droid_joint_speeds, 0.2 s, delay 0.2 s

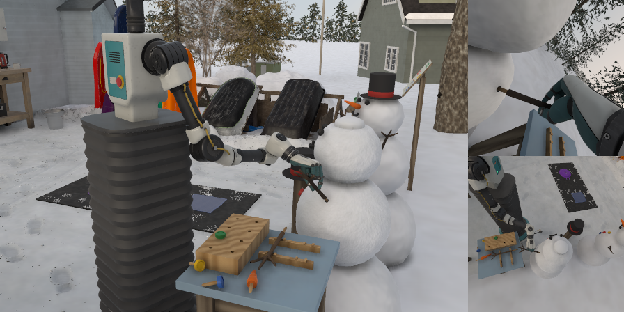R joints 10 14 70 -47 -69 71, 442 -487 873, -8 -42 -90, 45 -82 35, 3, tips 16 33 124, 16 58 125, 7 45 63, -10 43 55, -22 42 51. Torso joints 460. Base. Camera -805 -1447 1451, 63 72 -28, 75 -66 0

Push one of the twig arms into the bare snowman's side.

[0.07, -0.02, -0.14, -0.04, 0.05, 0.05, 1.00, 0.000, 0.000, 0.000, 0.000, 0.000, 0.000, 0.000, 0.000, 0.000, 0.000, 0.000, 0.000, 0.000, 0.000, 0.000, 0.000, 0.000, 0.000, 0.00]
